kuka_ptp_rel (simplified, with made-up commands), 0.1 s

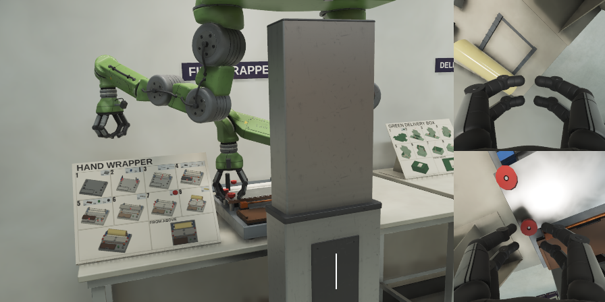R joints -62 -20 53 74 127 137 -58, 255 126 113, 1 -1 -100, -38 -93 1, 40, tips 18 -28 146, 18 28 147, -18 27 147, -18 -27 147. L joints 35 17 77 19 119 149 28, 497 493 311, 0 0 -100, -57 82 0, 14, tips 18 15 131, 18 -15 131, -18 -15 130, -18 15 131. Torso joints 843. Base. Camera -934 522 462, 94 -31 -15, -32 -95 -4

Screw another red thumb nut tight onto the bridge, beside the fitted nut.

R: PTP_REL {A1 0.24, A2 -1.57, A3 1.83, A4 -0.81, A5 0.86, A6 -1.19, A7 -10.84}
R: GRIP(39.5)
